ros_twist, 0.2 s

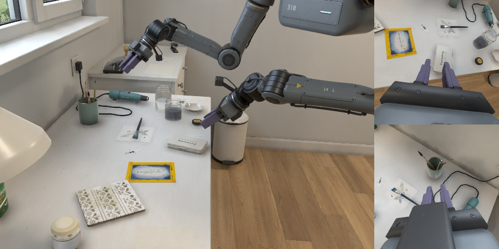R 503 -532 212, 71 -8 -70, 7 -98 19, 21. L 423 -68 140, 38 -62 -69, -80 -59 9, 32. Base. Camera 1063 735 592, -52 -75 -42, -83 56 4

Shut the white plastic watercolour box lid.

finished: true
